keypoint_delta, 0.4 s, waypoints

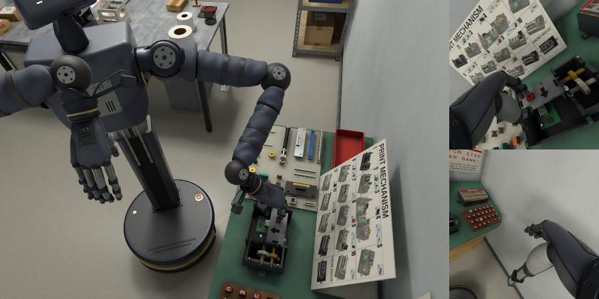R -283 544 373, 0 100 0, 22 0 -98, 96, tips 15 -12 123, 21 106 124, 4 106 125, -13 107 122, -28 104 102. L 88 924 448, 5 100 -1, -97 5 24, 23, tips 15 -28 124, 24 -66 126, 7 -65 126, -10 -40 66, -22 -39 60. Base. Camera 1020, -6 79 62, 100 8 0

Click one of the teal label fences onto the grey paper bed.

R500500500t500500500 L498456535502501508501499482t500500500i500499500m500500500l501500500 B500500500
